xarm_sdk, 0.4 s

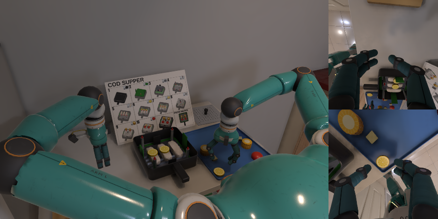R 351 -132 75, 1 0 -100, -67 -74 -1, 51, tips 0 -36 146, 12 32 147, -12 32 147. L 466 305 164, 0 -1 -100, 100 -8 0, 24, tips 0 20 145, 12 -20 147, -12 -20 146. Base. Camera -142 393 712, 75 -40 -52, -47 -88 0
right.set_servo_cartesian([351.4, -131.9, 75.3, -179.5, -0.3, -42.3])
right.set_gripper_position(344)
right.move_thumb(0.0, -36.4, 146.0)
right.move_index(11.5, 31.7, 146.7)
right.move_middle(-11.5, 31.9, 146.7)
left.set_servo_cartesian([466.5, 305.2, 163.7, -179.9, 0.3, 85.5])
left.set_gripper_position(159)
left.move_thumb(0.0, 20.5, 145.2)
left.move_index(11.5, -20.3, 146.8)
left.move_middle(-11.5, -20.0, 146.4)
base.move(0.0, 0.0, 0.0)

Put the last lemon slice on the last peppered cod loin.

right.set_servo_cartesian([351.1, -132.1, 49.0, -179.4, -0.3, -41.9])
right.set_gripper_position(313)
right.move_thumb(0.0, -33.3, 145.8)
right.move_index(11.5, 30.9, 146.7)
right.move_middle(-11.5, 31.1, 146.6)
left.set_servo_cartesian([466.5, 305.4, 163.9, -179.9, 0.3, 85.5])
left.move_thumb(0.0, 20.7, 145.3)
left.move_index(11.5, -20.0, 147.0)
left.move_middle(-11.5, -19.4, 146.4)
base.move(0.2, -0.1, 0.0)
